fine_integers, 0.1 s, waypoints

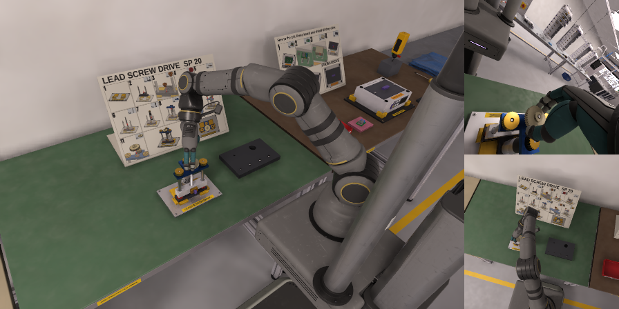R 412 243 148, -2 1 -100, -77 64 2, 34, tips 14 16 105, 19 63 106, 5 62 105. Base. Camera -170 599 788, 57 -49 -66, -59 -80 9
41238,24279,14818,13192,-28322,-255,3398,1368,1577,10458,1936,6267,10559,516,6203,10540,0,0,0

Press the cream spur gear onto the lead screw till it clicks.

41209,24283,13279,13210,-28330,-255,1959,1480,2890,10240,1917,5551,10364,517,5529,10326,14,-48,0
